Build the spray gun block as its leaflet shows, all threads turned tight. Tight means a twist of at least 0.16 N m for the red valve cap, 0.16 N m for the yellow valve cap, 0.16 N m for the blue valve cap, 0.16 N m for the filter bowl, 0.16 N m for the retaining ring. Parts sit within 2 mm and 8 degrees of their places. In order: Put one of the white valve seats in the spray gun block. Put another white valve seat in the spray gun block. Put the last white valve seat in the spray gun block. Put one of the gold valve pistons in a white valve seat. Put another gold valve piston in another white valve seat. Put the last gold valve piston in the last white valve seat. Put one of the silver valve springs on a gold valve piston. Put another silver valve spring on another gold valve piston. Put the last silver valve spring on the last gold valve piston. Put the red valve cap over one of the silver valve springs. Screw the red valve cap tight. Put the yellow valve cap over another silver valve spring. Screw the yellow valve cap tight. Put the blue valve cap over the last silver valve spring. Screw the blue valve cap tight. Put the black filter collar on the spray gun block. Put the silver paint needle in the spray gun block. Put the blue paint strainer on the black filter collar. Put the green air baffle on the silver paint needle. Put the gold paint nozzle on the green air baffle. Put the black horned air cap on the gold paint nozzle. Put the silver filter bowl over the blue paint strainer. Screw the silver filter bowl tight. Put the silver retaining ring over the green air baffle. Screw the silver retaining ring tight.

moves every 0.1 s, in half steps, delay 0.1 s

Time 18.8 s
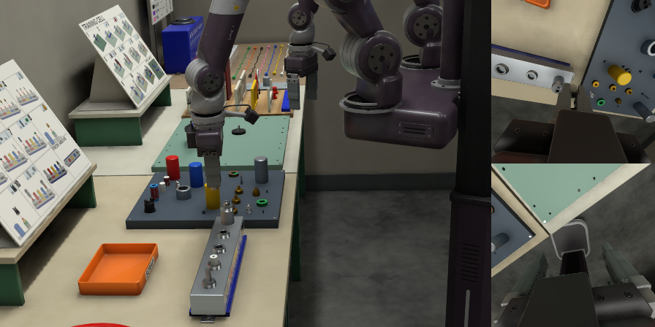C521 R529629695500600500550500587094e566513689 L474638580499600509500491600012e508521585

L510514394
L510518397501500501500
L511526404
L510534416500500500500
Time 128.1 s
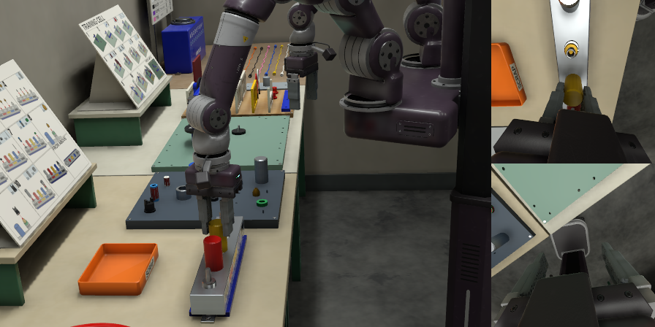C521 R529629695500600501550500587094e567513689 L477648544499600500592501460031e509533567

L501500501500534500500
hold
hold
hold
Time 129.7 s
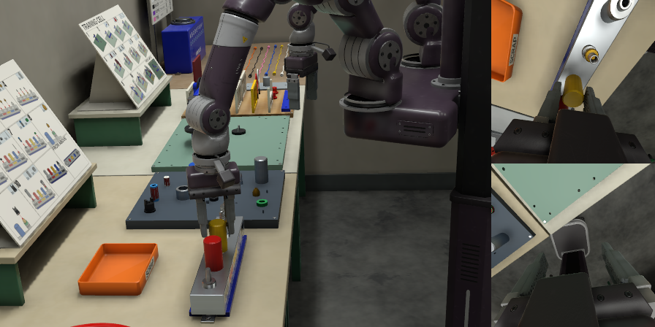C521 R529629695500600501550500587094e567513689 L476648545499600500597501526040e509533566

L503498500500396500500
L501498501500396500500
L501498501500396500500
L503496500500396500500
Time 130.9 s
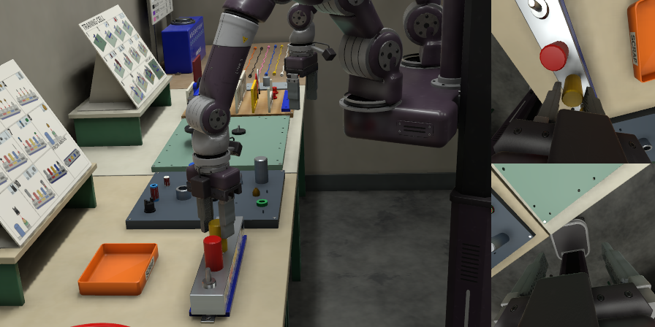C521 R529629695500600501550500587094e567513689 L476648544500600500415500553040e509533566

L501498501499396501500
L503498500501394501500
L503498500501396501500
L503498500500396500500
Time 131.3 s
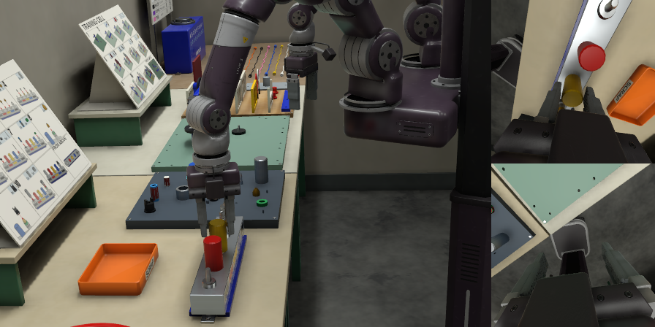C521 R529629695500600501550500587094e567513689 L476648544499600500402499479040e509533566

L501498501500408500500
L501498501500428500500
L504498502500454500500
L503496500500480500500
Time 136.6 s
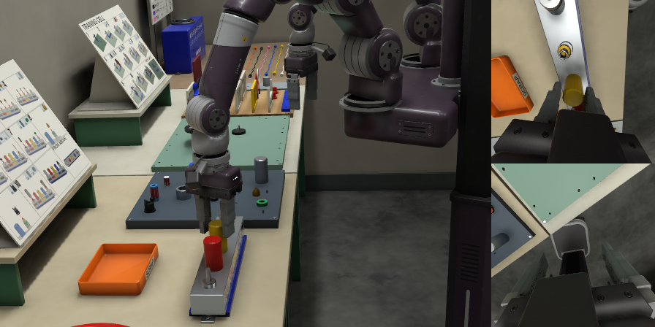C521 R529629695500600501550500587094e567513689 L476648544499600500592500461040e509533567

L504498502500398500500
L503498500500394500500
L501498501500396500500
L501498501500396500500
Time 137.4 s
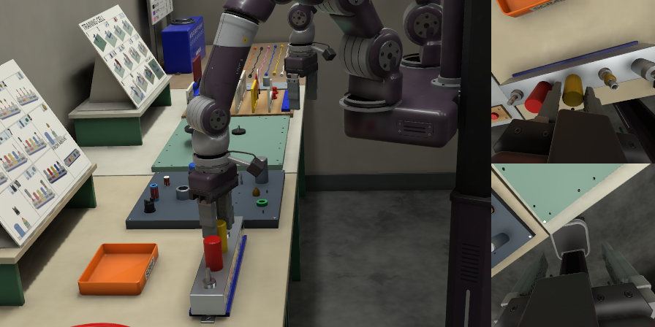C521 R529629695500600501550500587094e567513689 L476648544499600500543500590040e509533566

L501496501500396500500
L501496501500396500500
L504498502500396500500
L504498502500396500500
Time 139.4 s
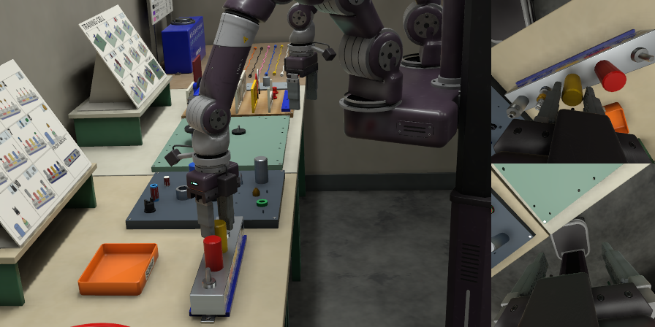C521 R529629695500600501550500587094e567513689 L476648544499600500435500424040e509533566

hold
L503498500499516501500
L503498500499544501500
L503498500500572500500
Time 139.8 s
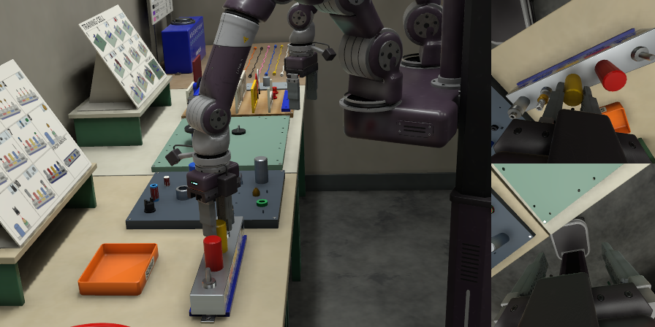C521 R529629695500600501550500587094e567513689 L477648545499600500432500427031e510533566

L503498500499592501500
L503498500499602501500
L503498500499604501500
L500498500499604501500
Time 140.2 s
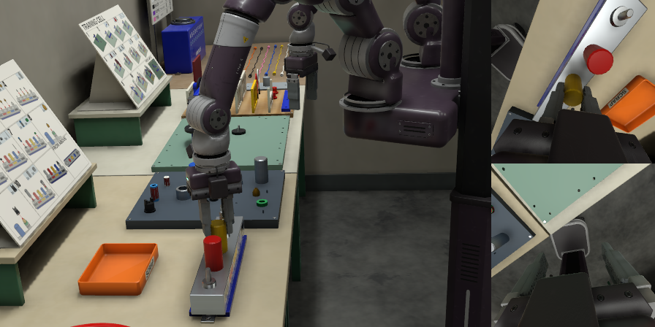C521 R529629695500600501550500587094e567513689 L477648545499600500402499481031e510533566

L500498500500606500500
L500498500500604500500
L500498500500604503500
L500498500501604501500
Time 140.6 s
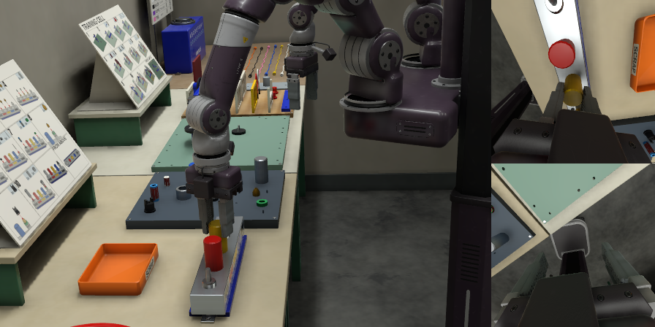C521 R529629695500600501550500587094e567513689 L477648545500600500416500555031e509533567

L500498500501604501500
L501498501501606501500
L501498501501606501500
L501498501501604501500
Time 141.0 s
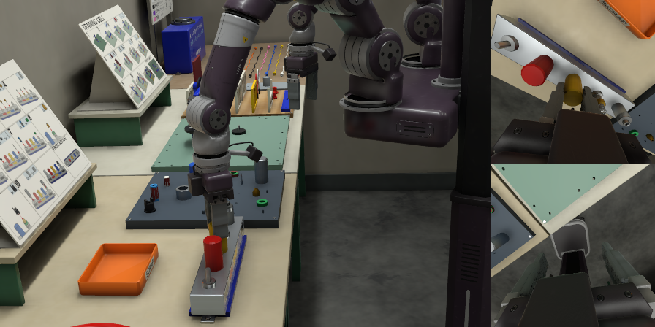C521 R529629695500600501550500587094e567513689 L477648545500600500478500598031e509533567

L501496501501604501500
L501496501501604501500
L501496501500604500500
L501496501500604500500
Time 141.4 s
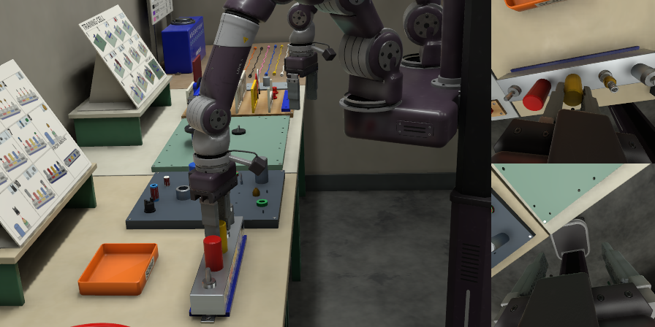C521 R529629695500600501550500587094e567513689 L477648544499600500553501585031e510533567

L501496501500604500500
L501496501500604500500
L501496501501606499500
L501496501501606499500
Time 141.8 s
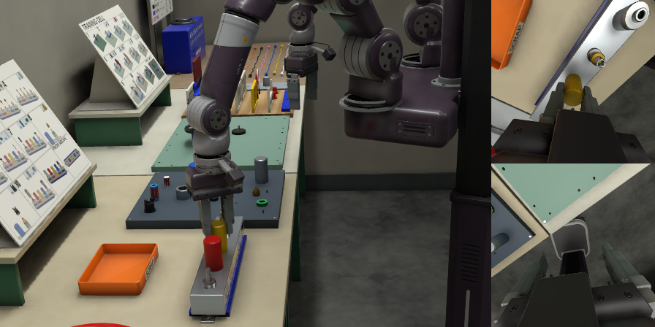C521 R529629695500600501550500587094e567513689 L477648544499600500597501524031e510533567

L501496501500606500500
L501496501500592500500
L501496501500572500500
L501496501500546500500
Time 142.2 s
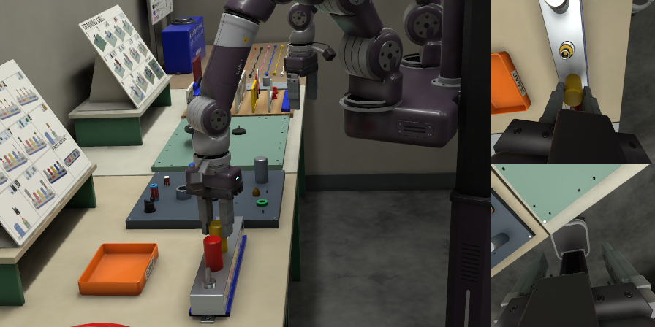C521 R529629695500600501550500587094e567513689 L477648544499600500584501446031e510533567

L501496501500520500500
hold
hold
L501496501500500500510
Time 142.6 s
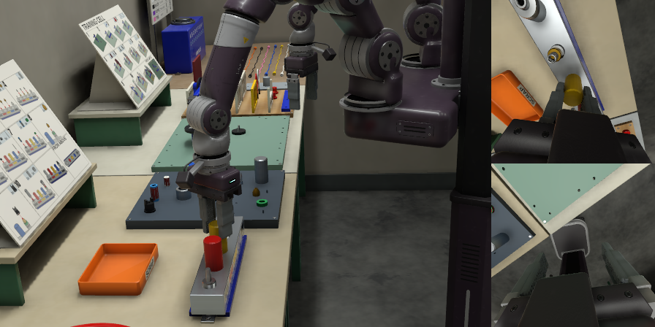C521 R529629695500600501550500587094e567513689 L477648544499600500576501435031e510533567

L501496501500500500509
hold
hold
L503498500500484500500
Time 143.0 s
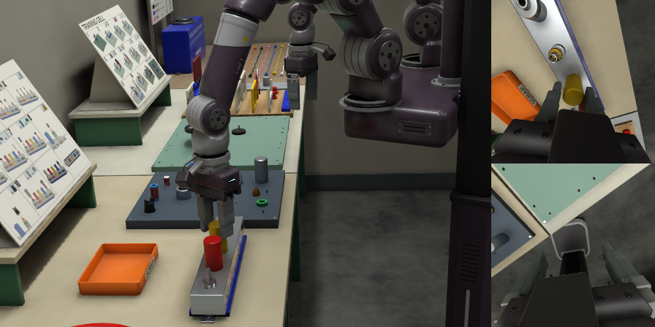C521 R529629695500600501550500587094e567513689 L476648545499600500576501435040e510533567

L503498500500452500500
L504498502500422500500
L504498502500402500500
L503498500500394500500
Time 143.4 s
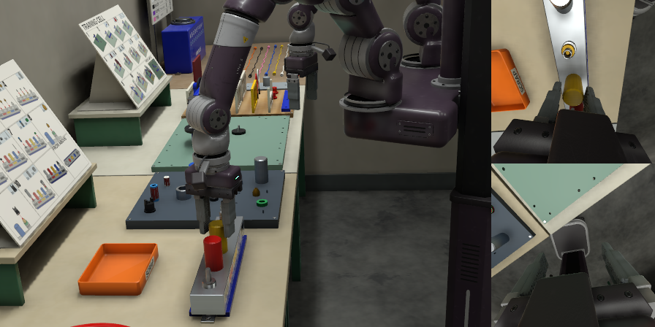C521 R529629695500600501550500587094e567513689 L476648545499600500595501470040e510533567

L503498500500390500500
L503498500500388500500
L501498501500388500500
L501498501500390500500
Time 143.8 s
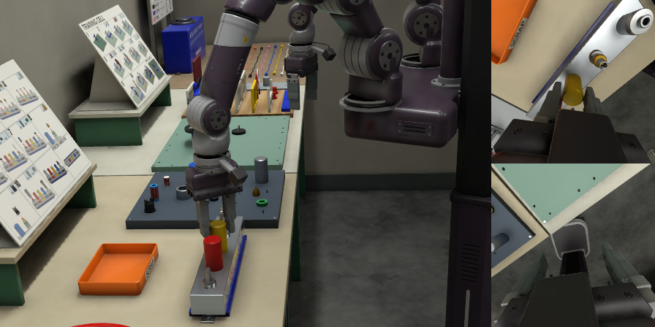C521 R529629695500600501550500587094e567513689 L477648544499600500587501550040e510533567

L503498500500390500500
L503496500500390500500
L503496500500388500500
L501498501500390500500
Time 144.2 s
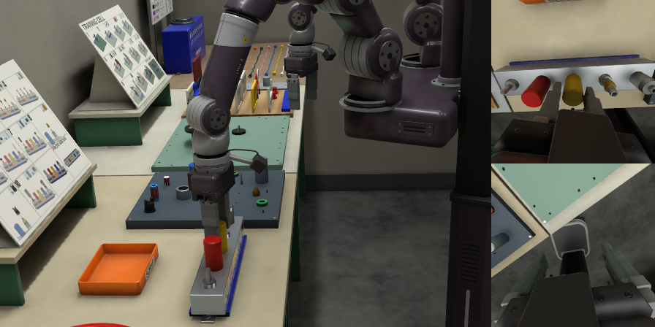C521 R529629695500600501550500587094e567513689 L476648544499600500523500597040e510533567

L501498501500390500500
L501498501500390500500
L503498500501388501500
L504498502501388501500
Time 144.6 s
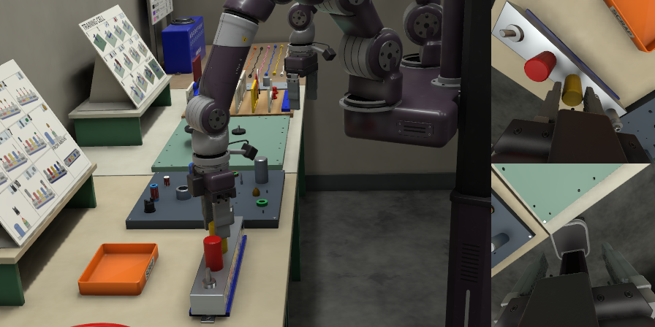C521 R529629695500600501550500587094e567513689 L476648545500600500445500584040e509533567

L504498502500388500500
L503498500500390500500
L501498501500390500500
L501496501500402500500
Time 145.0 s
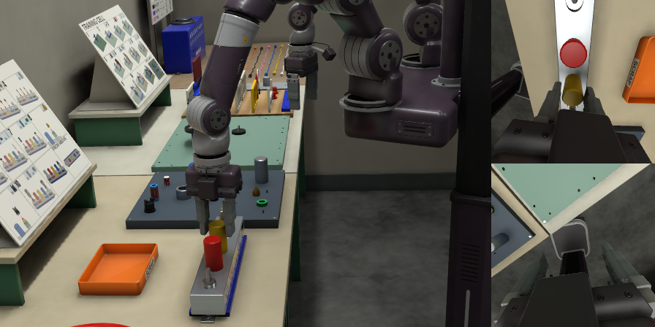C521 R529629695500600501550500587094e567513689 L477648545499600500400499506040e510533566

L503496500500424500500
L503498500500452500500
L503498500499478501500
L501498501
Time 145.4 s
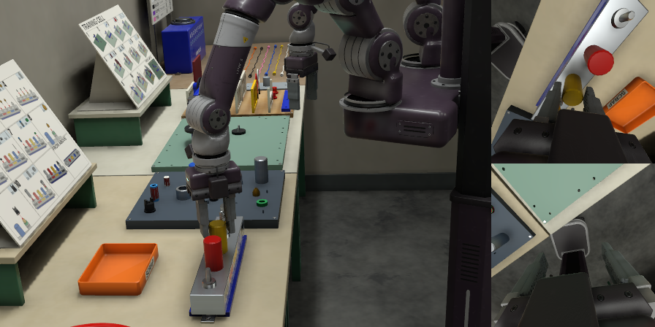C521 R529629695500600501550500587094e567513689 L477648544499600500406499467040e510533567

hold
L503498500500502500460
L503498500
hold
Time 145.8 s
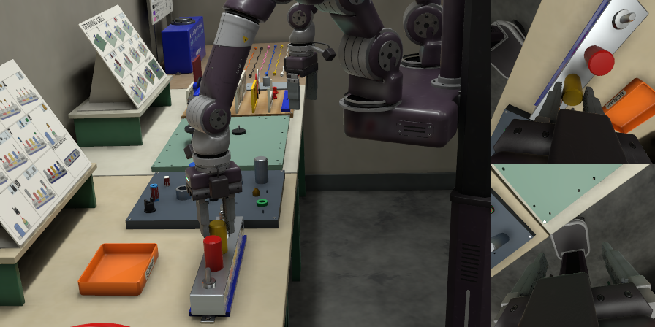C521 R529629695500600501550500587094e567513689 L477648545499600500406499467031e510533567

hold
L501498501500516500500
L501498501500544500500
L501498501500572500500
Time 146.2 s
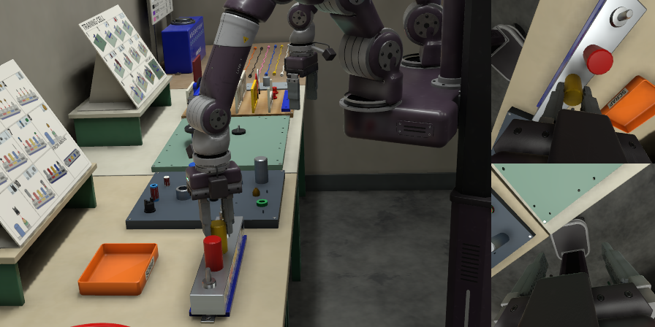C521 R529629695500600501550500587094e567513689 L477648545499600500403499475031e510533567

L501498501500592500500
L501498501500602500500
L501498501500602500500
L501498501500604500500
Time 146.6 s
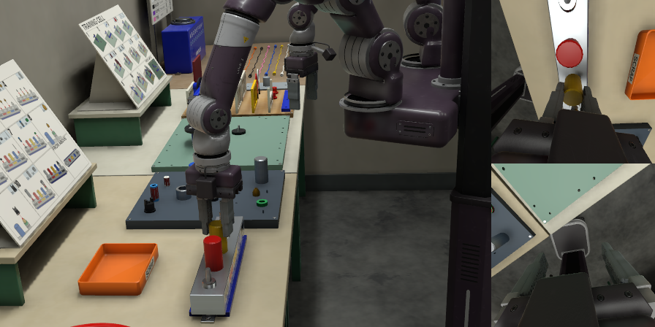C521 R529629695500600501550500587094e567513689 L477648545499600500409499542031e510533567

L501498501500604500500
L501498501500604500500
L501498501500604500500
L501496501500602500500
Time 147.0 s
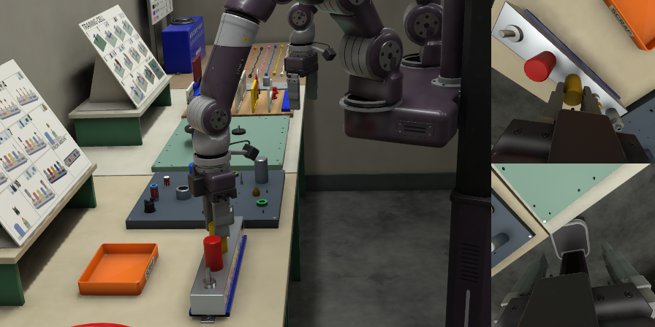C521 R529629695500600501550500587094e567513689 L477648545499600500464500593031e510533567

L501496501500602500500
L501496501500604500500
L501496501500606500500
L501496501500604500500
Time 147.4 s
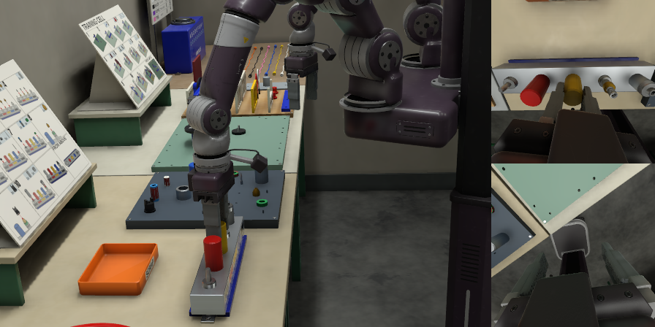C521 R529629695500600501550500587094e567513689 L477648545499600500539500592031e510533567

L501496501500604500500
L501496501500604500500
L501496501500602500500
L501496501500604500500
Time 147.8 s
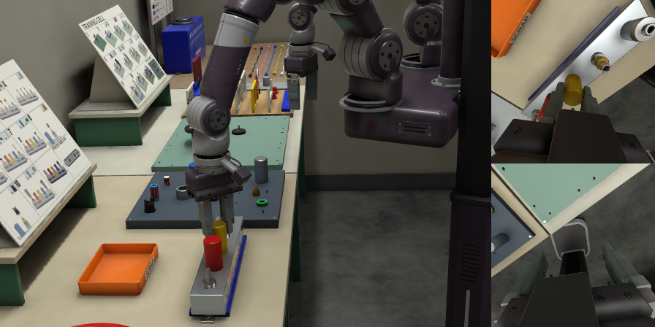C521 R529629695500600501550500587094e567513689 L477648545499600500592501539031e510533567

L501496501500604500500
L501496501500592500500
L501496501500572500500
L501496501500546500500
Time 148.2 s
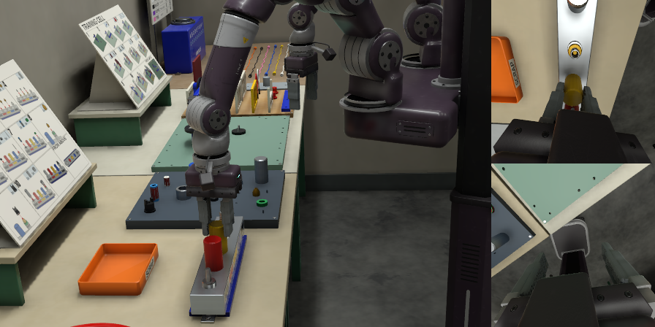C521 R529629695500600501550500587094e567513689 L477648545500600500596500471031e509533567

L503496500500524500500
L501496499
hold
hold
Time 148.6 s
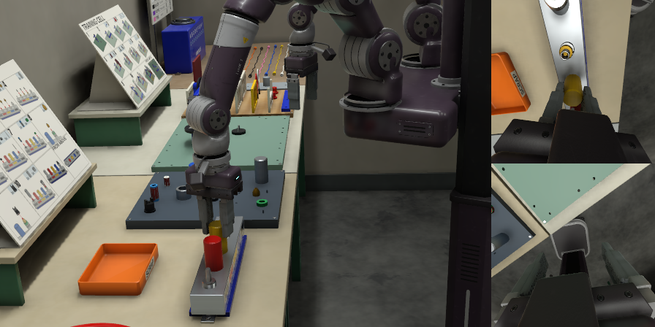C521 R529629695500600501550500587094e567513689 L477648545500600500591500459031e509533566

L500496500499504501512
hold
L503498500500502500500
hold
hold
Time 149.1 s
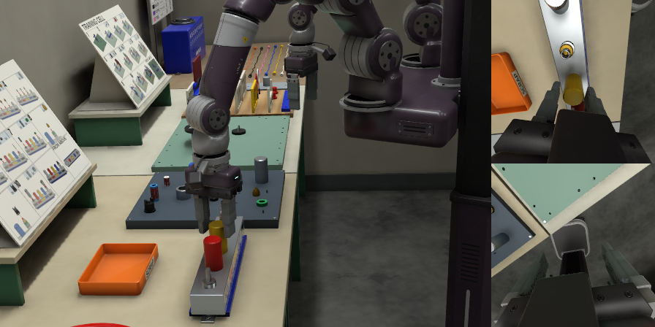C521 R529629695500600501550500587094e567513689 L476648544499600500590501457043e509533567

hold
L503480500
L501462501
L503450506
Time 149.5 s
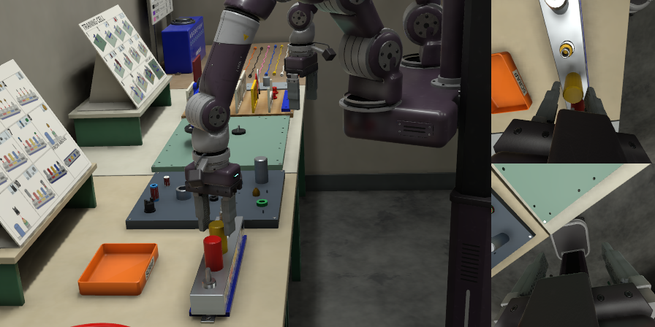C521 R529629695500600501550500587094e567513689 L476645544499600500590501457043e510532567

L502446514500496500500
L497458538500482500500
L489474569501466499505
L485488594501450499500
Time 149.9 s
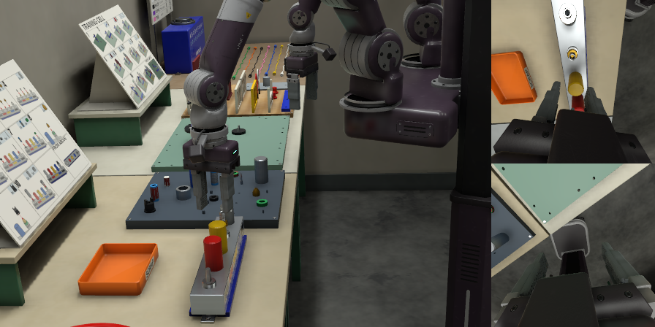C521 R529629695500600501550500587094e567513689 L476636550499600500594501466043e513525572

L483496607500436500500
L481500614500424500500
L484502614501416499500
L483502610501412501500
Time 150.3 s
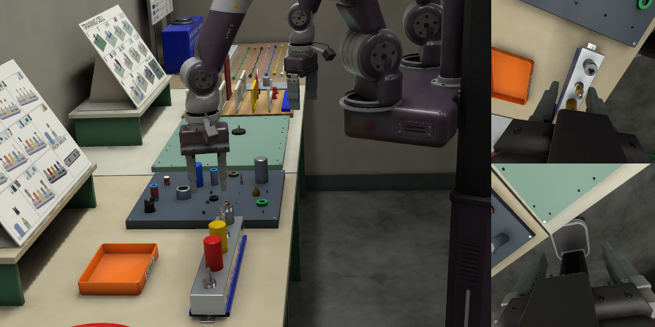C521 R529629695500600501550500587094e567513689 L471635573500600499599500514048e511522584

L485504605501410501500
L486506604503410500500
L485508603503410500500
L483508601501410501500
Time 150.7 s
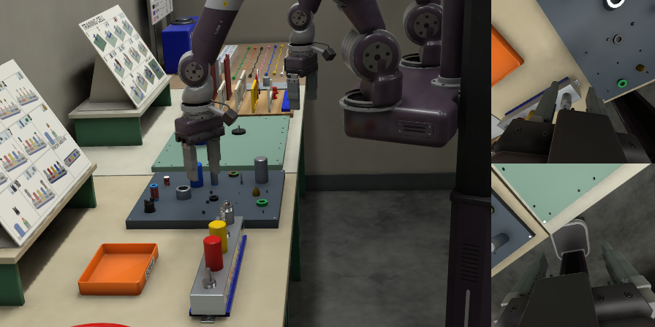C521 R529629695500600501550500587094e567513689 L467637595500600499570500572048e509523596

L483508601501410501500
L485510605503410500500
L484512608503412503500
L483516610501414501500
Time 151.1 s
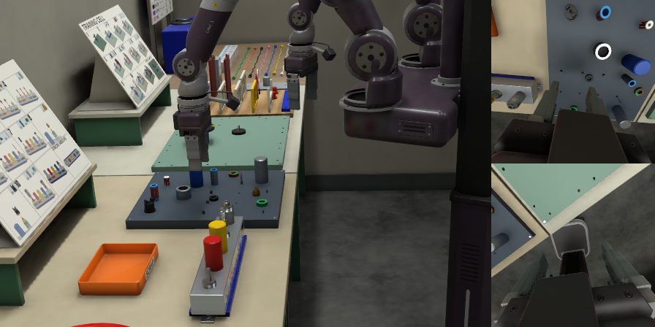C521 R529629695500600501550500587094e567513689 L463639617500600500511500599048e505526608

L481516611503420500500
L481518611503430500500
L485522600501442501500
L489522574501460501500
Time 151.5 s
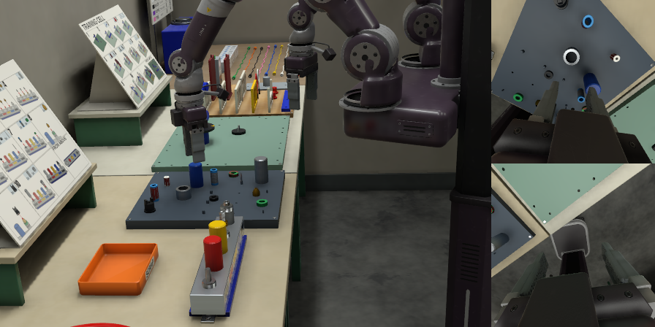C521 R529629695500600501550500587094e567513689 L459643639500600500457501590048e502532621

L495520545503476503500
L497510521
hold
hold
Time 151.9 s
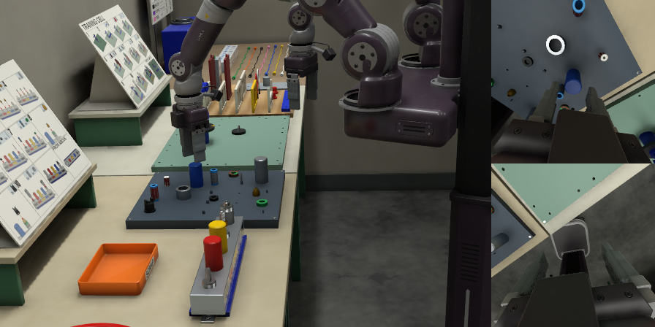C521 R529629695500600500550500587094e567513689 L458646648499600500444500583048e501538628

hold
L504512502
L504526502500498500500
L504534502
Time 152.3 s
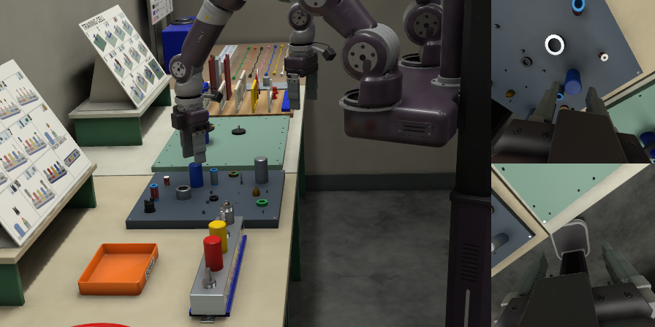C521 R529629695500600500550500587094e567513689 L458648648499600501444499583048e500538628

L503534500
L503528500
L503518500
L503508500
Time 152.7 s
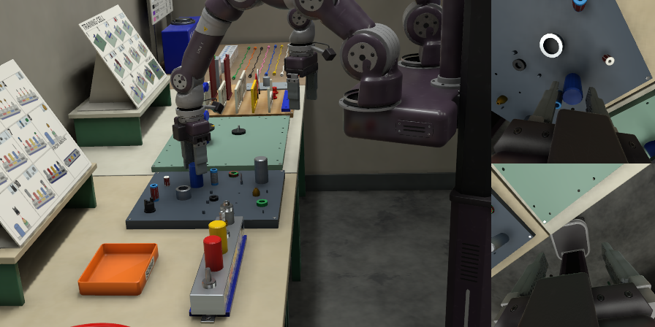C521 R529629695500600500550500587094e567513689 L458655648500600500443499582048e498543629

hold
hold
L501498499500500500460
L501498499500500500460
L501498499500500500460
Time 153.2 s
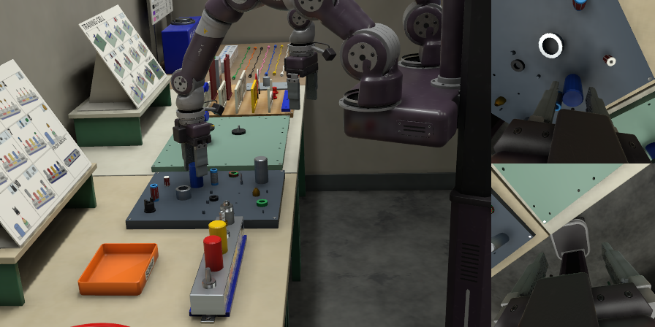C521 R529629695500600500550500587094e567513689 L458656648500600500443499582040e498544629

hold
hold
hold
L503484497
L505472488500494500500
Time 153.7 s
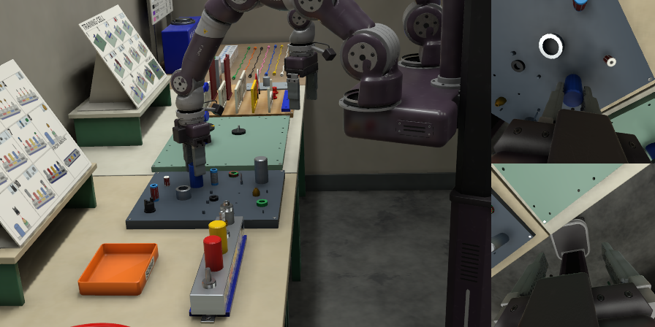C521 R529629695500600500550500587094e567513689 L458656648500600500443499582032e498544629

L512464462500478500500
L519462434501458499500
L522462413501440499500
L523464406501428499500
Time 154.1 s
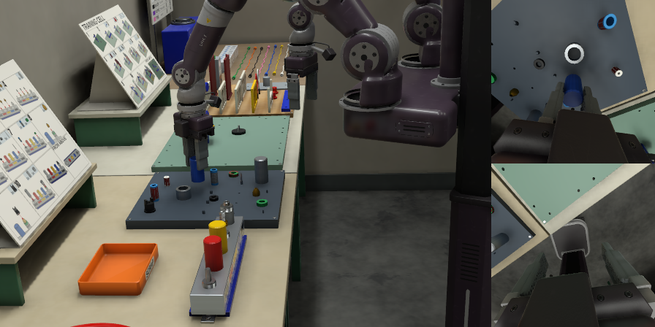C521 R529629695500600500550500587094e567513689 L460648638499600502427498568032e500537624

L523468406500420500500
L523470409500416497500
L522474413500416497500
L521476416500416497500
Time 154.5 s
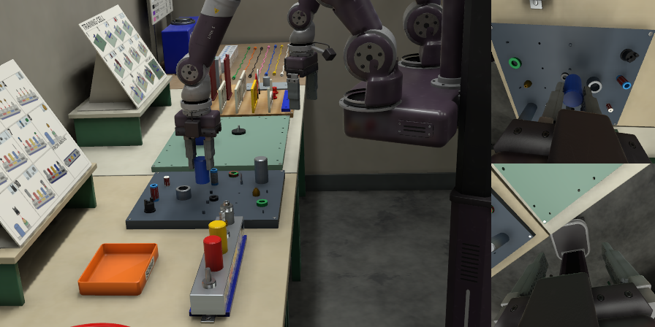C521 R529629695500600500550500587094e567513689 L465642619499600503401499516032e504528611

L521478419500416497500
L521478419500414497500
L520480417500414497500
L521480419500416497500
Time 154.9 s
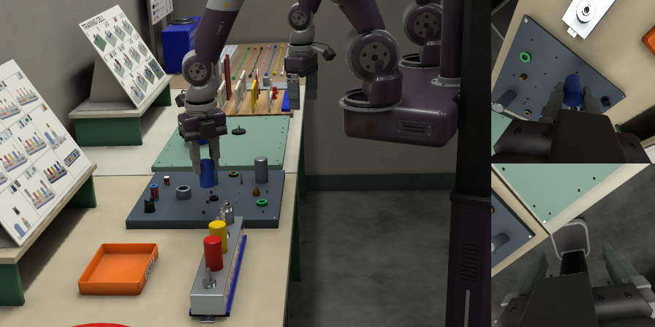C521 R529629695500600500550500587094e567513689 L469637601499600504411501455032e508523601

L521480416500416494500
L522480413500416494500
L523482406499416496500
L525484402499418496500
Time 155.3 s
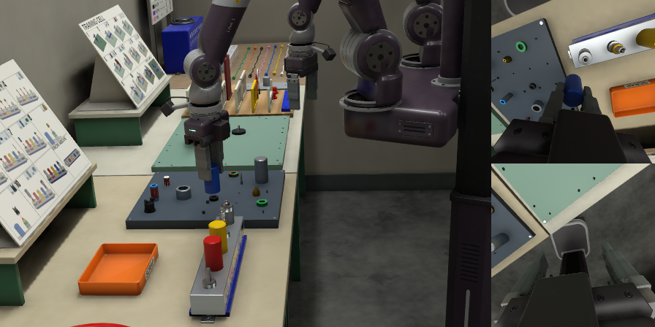C521 R529629695500600500550500587094e567513689 L473634583499600506453504412032e512520590

L525486405500428497500
L523490409500440497500
L518498433499460496500
L511506458497476497500
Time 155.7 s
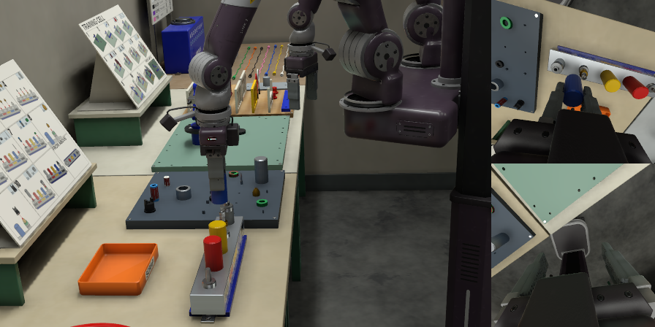C521 R529629695500600500550500587094e567513689 L477632564498600507500507400032e516519580

L507504483499490499500
L504500496
hold
hold
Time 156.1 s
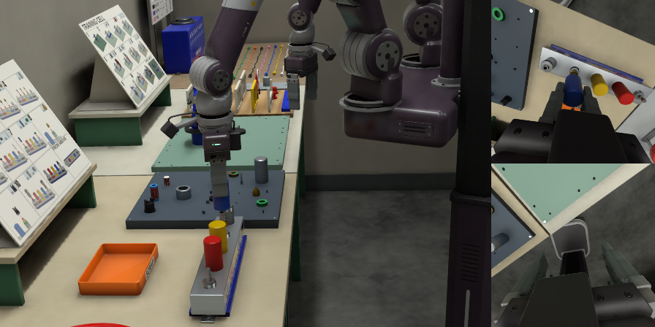C521 R529629695500600500550500587094e567513689 L478633560499600506507506400032e516520577

L501508501
L501520501
L501534501
L501542501
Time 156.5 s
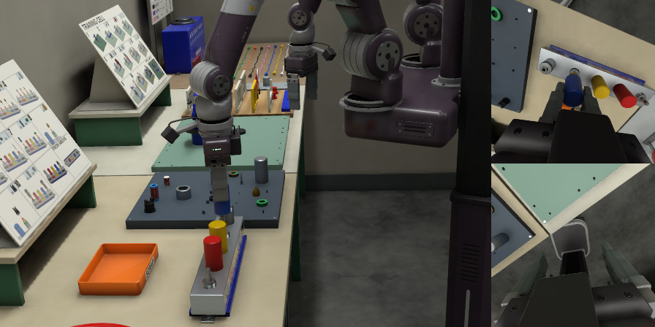C521 R529629695500600501550500587094e567513689 L478636560499600506507506400032e515522576

L503538500
L503526500
L503512500
hold
